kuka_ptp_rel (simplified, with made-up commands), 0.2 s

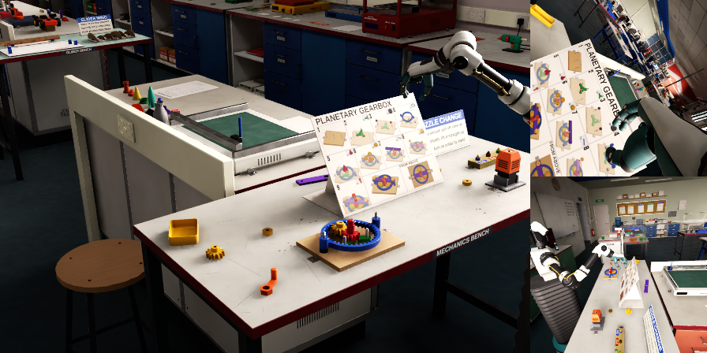R joints 32 69 100 52 -81 6, 485 -576 328, 16 -27 -95, 98 -7 19, 35, tips 15 22 124, 24 72 125, 7 71 125, -10 41 66, -21 39 60. Torso joints 420. Base. Camera 392 1475 885, 26 -89 -38, -96 -27 -3

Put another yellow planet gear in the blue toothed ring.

PTP_REL {A1 5.83, A2 0.16, A3 -6.52, A4 0.19, A5 -6.03, A6 -4.72}
GRIP(34.7)
